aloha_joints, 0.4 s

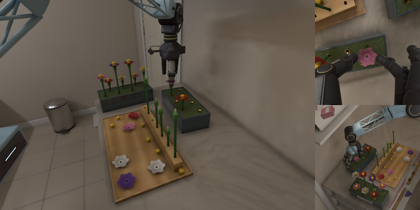R joints -18 50 34 69 -27 68 -28, 731 487 165, 0 1 -100, 19 98 1, 43, tips 0 -35 175, 30 100 174, 0 31 178, -30 100 174. Torso joints 440. Camera 543 -266 479, 13 85 -51, 98 -18 -5
[-0.310, 0.877, 0.595, 1.198, -0.474, 1.191, -0.481, 0.28, 0.000, -0.035, 0.175, 0.030, 0.100, 0.174, 0.000, 0.031, 0.178, -0.030, 0.100, 0.174, 0.440]

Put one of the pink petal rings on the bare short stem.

[-0.312, 0.890, 0.588, 1.207, -0.478, 1.170, -0.478, 0.27, 0.000, -0.035, 0.174, 0.030, 0.100, 0.174, 0.000, 0.030, 0.178, -0.030, 0.099, 0.174, 0.440]
